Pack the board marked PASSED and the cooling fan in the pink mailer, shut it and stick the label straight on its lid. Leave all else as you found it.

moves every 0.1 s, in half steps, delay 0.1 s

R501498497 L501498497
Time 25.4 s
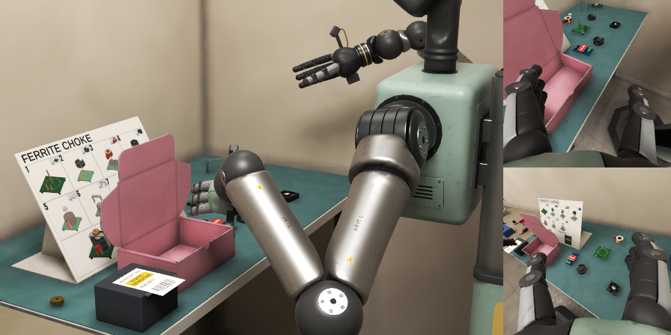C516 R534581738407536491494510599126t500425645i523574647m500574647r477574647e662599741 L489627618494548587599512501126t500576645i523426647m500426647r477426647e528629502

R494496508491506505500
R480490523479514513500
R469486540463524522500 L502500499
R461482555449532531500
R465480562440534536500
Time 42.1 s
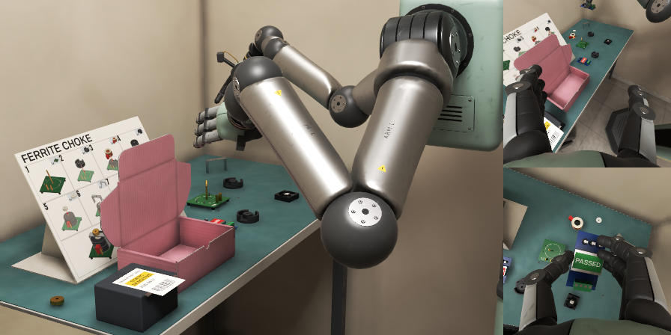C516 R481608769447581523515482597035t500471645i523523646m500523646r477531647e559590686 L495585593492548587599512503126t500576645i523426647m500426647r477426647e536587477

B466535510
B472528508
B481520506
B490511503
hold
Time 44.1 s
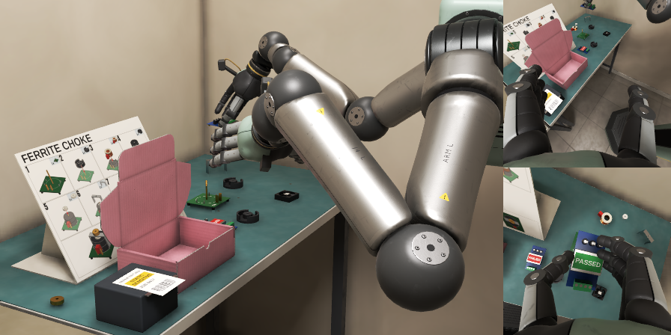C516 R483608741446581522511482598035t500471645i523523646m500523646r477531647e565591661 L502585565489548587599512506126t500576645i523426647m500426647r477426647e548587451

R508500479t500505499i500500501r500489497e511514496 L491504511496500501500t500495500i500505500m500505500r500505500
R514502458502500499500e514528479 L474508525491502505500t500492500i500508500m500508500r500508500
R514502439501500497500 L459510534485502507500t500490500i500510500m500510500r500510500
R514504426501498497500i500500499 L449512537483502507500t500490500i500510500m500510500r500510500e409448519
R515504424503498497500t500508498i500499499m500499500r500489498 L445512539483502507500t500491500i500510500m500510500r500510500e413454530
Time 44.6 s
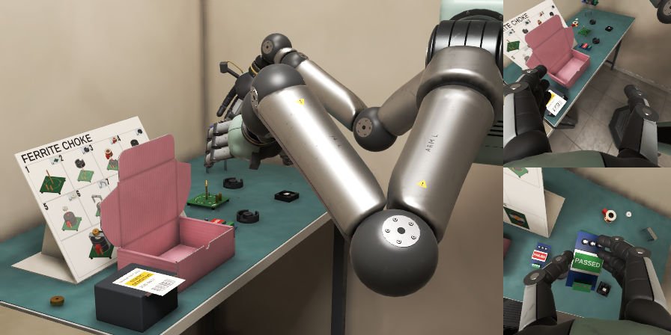C516 R485609733447582522511481597036t500470645i523524647m500523646r477531647e569597657 L497587570489553584599515504116t500568645i523434647m500434647r477434647e538582452

R514506420t500509498i500498499 L441510540482502510500t500493500i500510500m500510500r500510500
R513506416501500497500t500511497m500498499r500488497 L436508542482502510500t500494500i500511500m500511500r500511500
R510510406501498497500t500512497i500497499m500497499r500487497 L429506546480504509500t500494500i500511500m500511500r500511500
R506512399t500513496r500486496 L421504548476504510500t500493500i500511500m500511500r500511500e411470589
R500516395499498498500t500513497m500498500r500485497 L413502551475504512500t500492499i500511500m500511500r500511500e416440578
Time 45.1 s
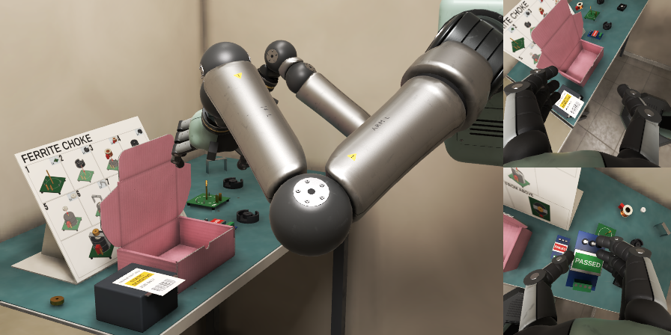C516 R487610710449582524510478597033t500471645i523522645m500521645r477531647e578608647 L479591580486565574597522498089t500557646i523450647m500450647r477450647e515576468

R497518392501496497500t500513497i500498500m500498500r500483496 L410502548475506514500t500491499i500512500m500512500r500512500e425426574
R492518391 L412502545475506514500t500491500i500512500m500512500r500512500e433424580
R489520394499496498500t500511497i500499500 L412504545475506512500t500490500i500512500m500512500r500512500e443422584
R484524398497494499500t500513497i500499500m500498500r500482496 L413508549473508513500t500490500i500512500m500512500r500512500e450418592
R478526398498494501500t500508498i500502500m500501500r500484496 L415514555473510515500t500490500i500511500m500511500r500511500e458418599
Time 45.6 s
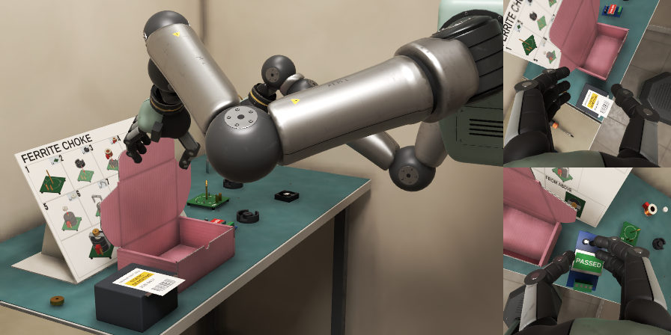C516 R485616681450583524507477597030t500472645i523519645m500520645r477532647e588615643 L454593593483580558594531486061t500546645i523467647m500467647r477467647e496557489

R472528400498494501500 L420520559472510517500t500490500i500506500m500506500r500506500e470440615
R469532403498494501500m500501500 L428530565472510517500t500489500i500504500m500504500r500504500e481462630
R462534407496492501500t500509498r500485497 L442540569473512515500t500488500e493476637
R458538408497492503500t500504500i500502501m500502501r500488498 L456548571475512514500e506484635
R452540410497490503500t500506499i500501501r500487498 L472546564480510515500t500494498i500504499m500504499r500504499e511492620
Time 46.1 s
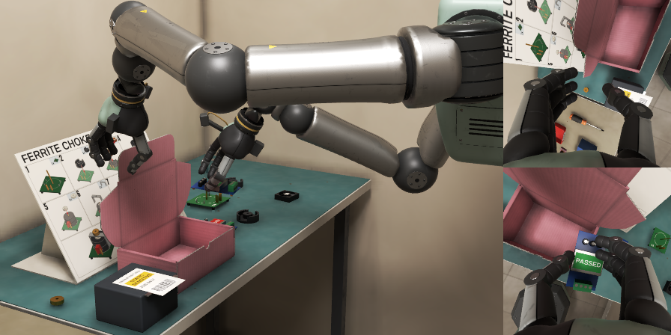C516 R476624654448583519502478598031t500471645i523521645m500520645r477532647e588615642 L433601608476589538587537468036t500532645i523477647m500477647r477477647e489542520

R451544419497490503500t500508498m500501500r500486497 L484538547485506511500t500498500i500500499m500500499r500500499e517496591
R446546423497490503500t500511497i500498499m500499499 L495522531492504507500t500496500
R444548430497490503500t500513497m500498499r500486497 L502508512t500494499i500502500m500502500r500502500
R448542443495490504500t500514496i500497499m500497499r500484496 Lt500499500i500499501m500499501r500499501
R459534458497492503500 Lt500498499i500500501m500500501r500500501
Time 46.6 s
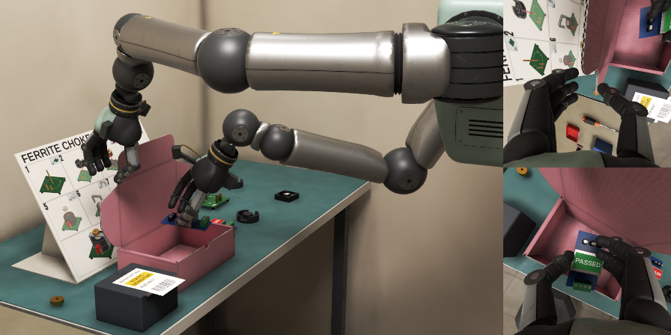C516 R461637632445583513494481598032t500471645i523521645m500521645r477531647e580613634 L427609619471591528582539458028t500525645i523479646m500479646r477479646e492540539

R476520478499496503500r500483496 Lt500500501i500499500m500499500r500499500
R493508492r500482496 Li500499500m500499500r500499500
Rt500511497m500499500r500483496
Rt500508498i500502500m500500501r500485496
R503496501
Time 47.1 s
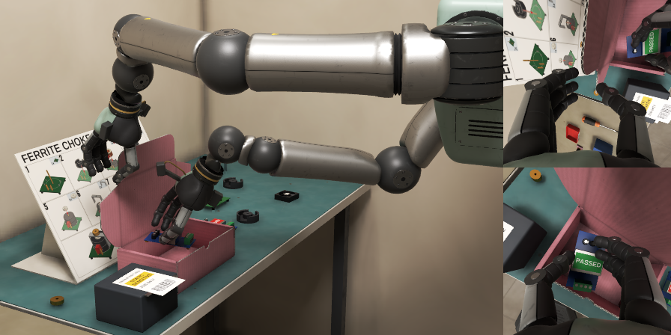C516 R454643626444582509490482598031t500472645i523519645m500520645r477532647e576611629 L427609619471591529582539458027t500524645i523478647m500478647r477478647e492541539

Ri500502501m500501500r500485497
Rt500507499r500486497
R503496501t500509498r500485497 L506498500
Rt500506498i500501500m500502500r500487497 L508498499
R503496501t500505499r500488497
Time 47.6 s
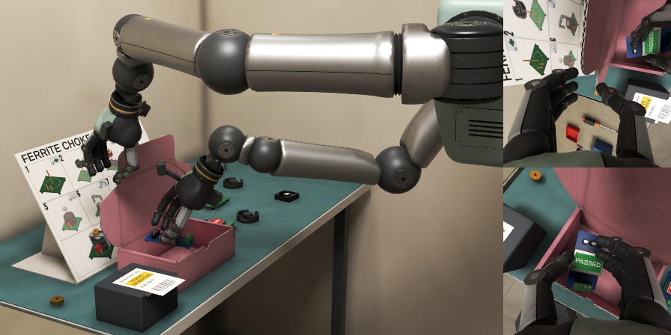C516 R454642626443582509490482598032t500471645i523521646m500521645r477531647e576611629 L428609619471591529582539458027t500523645i523478647m500478647r477478647e492541539

hold
Rr500489498
R500500500
R496516506
R490532509
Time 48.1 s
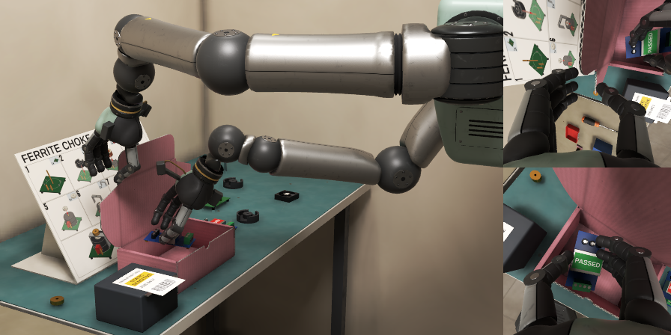C516 R454643626443582509490482598035t500470645i523522645m500522645r477531647e576611629 L428609619471591529582539458027t500523645i523478647m500478647r477478647e492541539

R487546513500502500500
R487554513
R491556511t500508498
R496548506t500509498i500499500m500499500r500488497
R499536503t500511498r500487497
